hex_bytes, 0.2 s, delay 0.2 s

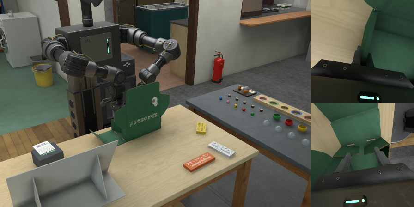R -207 827 1442, 1 100 0, -60 0 80, 69. L -12 886 1574, 24 92 -31, -79 0 -61, 9. Base. Camera 916, 0 44 90, 100 0 0

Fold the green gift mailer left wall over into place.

8008008008008008005DF8037FE80C800800800F03800800800
